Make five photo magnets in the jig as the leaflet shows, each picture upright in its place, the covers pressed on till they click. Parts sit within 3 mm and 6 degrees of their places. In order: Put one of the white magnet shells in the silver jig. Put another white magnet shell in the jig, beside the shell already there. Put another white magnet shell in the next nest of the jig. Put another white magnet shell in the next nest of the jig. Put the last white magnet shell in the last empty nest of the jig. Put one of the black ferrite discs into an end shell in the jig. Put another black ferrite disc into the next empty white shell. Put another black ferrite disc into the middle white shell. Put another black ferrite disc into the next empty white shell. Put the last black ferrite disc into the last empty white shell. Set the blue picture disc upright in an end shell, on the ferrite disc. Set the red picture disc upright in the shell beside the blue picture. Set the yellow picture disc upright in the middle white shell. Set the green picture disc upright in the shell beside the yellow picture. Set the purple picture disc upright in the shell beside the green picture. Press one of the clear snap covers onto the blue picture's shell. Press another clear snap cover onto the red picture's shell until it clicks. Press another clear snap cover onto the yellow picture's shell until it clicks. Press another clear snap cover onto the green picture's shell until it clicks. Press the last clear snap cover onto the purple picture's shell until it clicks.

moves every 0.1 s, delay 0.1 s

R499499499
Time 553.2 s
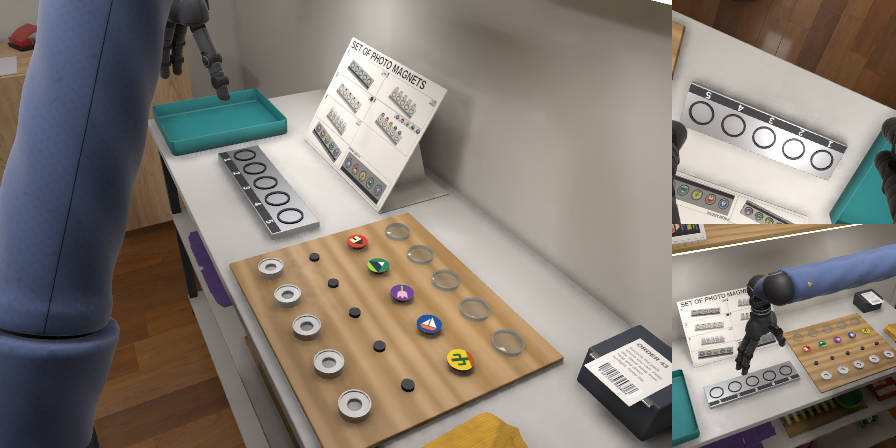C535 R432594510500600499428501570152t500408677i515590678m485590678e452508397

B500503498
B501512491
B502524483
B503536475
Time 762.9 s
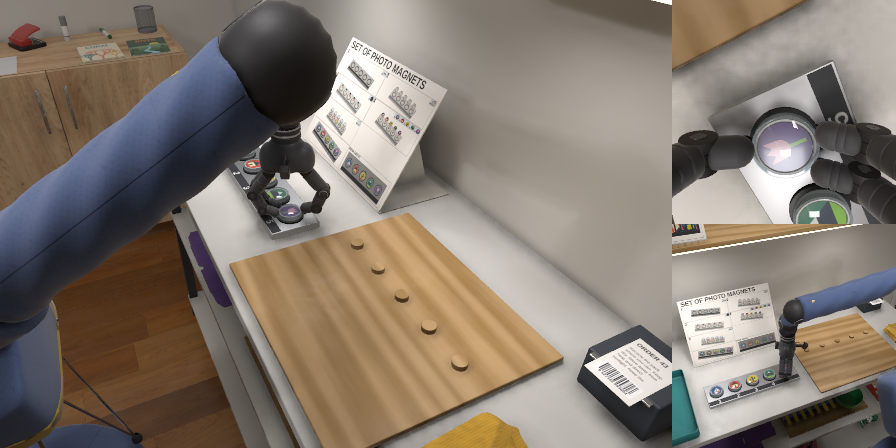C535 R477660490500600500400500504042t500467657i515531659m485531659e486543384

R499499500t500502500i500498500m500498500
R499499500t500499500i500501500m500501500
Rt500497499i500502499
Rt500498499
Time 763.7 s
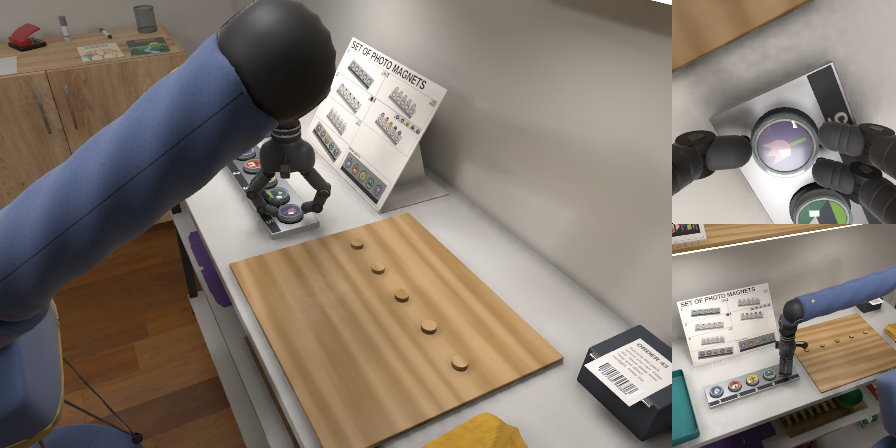C535 R477659490500600500400500504045t500465657i515533659m485533660e485542384

R499477501t500499501i500500501m500501500
R498470500t500498503i500504505m500504504
R495466498t500494511i500512518m500513517e488483494
R491463497t500485519i500511516m500512516e486481493
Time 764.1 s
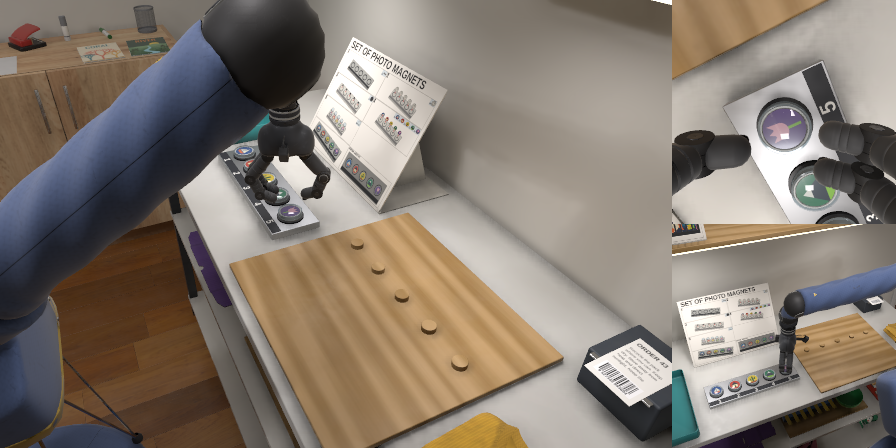C535 R477649490500600500400500504049t500464659i515536662m485535662e482538382

R488463496e486482492
R486465495i500506505m500506505e480476492
R485469495t500497502i500505502e475472492
R485473495e480479493
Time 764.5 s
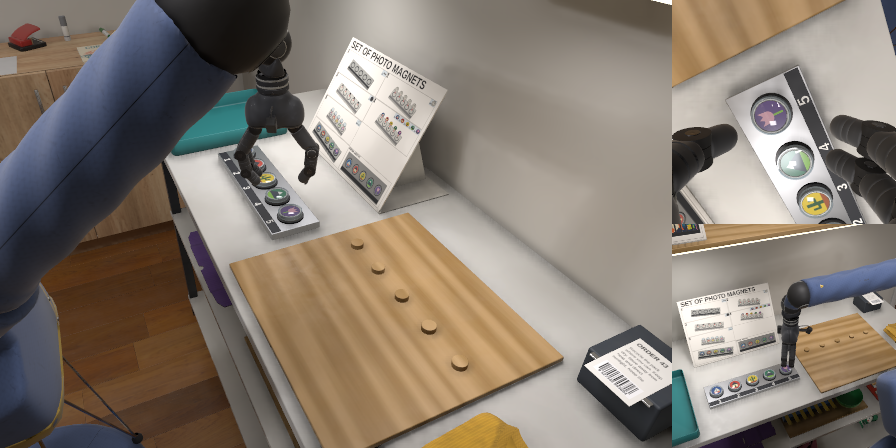C535 R472633487500600500400500504076t500450677i515548677m485548677e474527378

R489480496t500499499e489489494
R493488497
R496494499
hold
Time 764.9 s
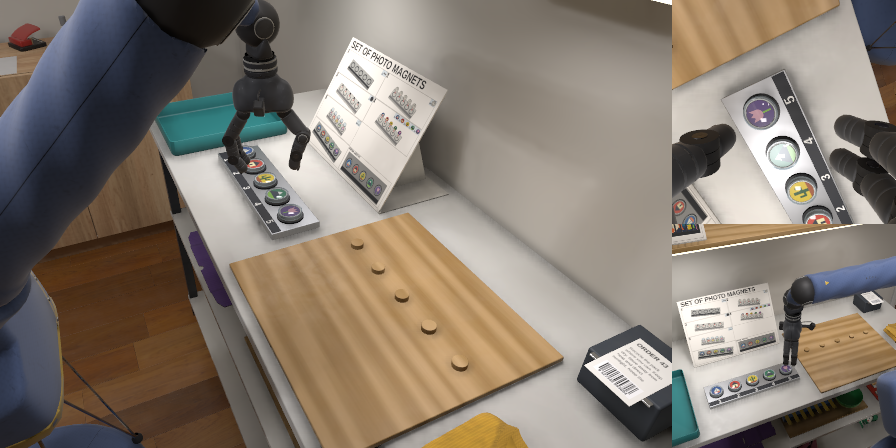C535 R468626486500600500400500504079t500449676i515550678m485550678e468521375

hold
hold
hold
hold
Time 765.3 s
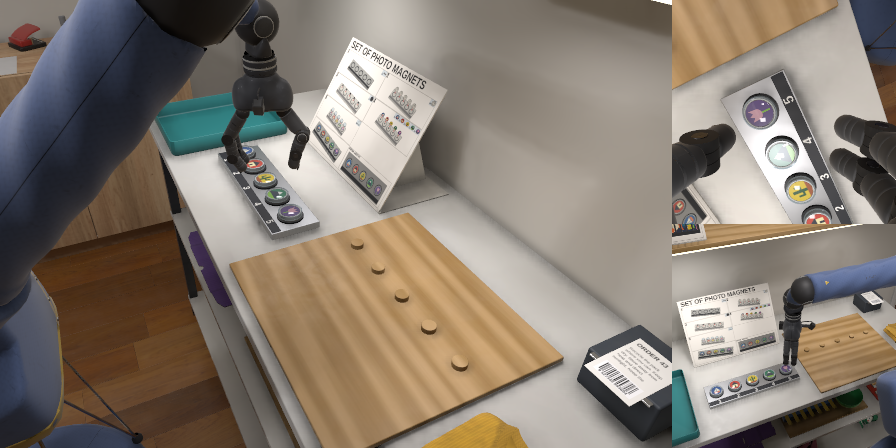C535 R468626486500600500400500504079t500449676i515550678m485550678e468520375

hold
hold
hold
hold
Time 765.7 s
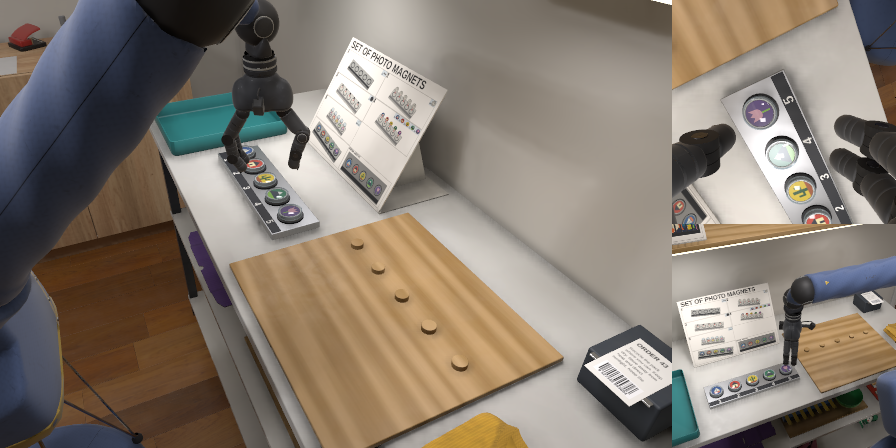C535 R468626486500600500400500504079t500449676i515550678m485550678e468520375

done
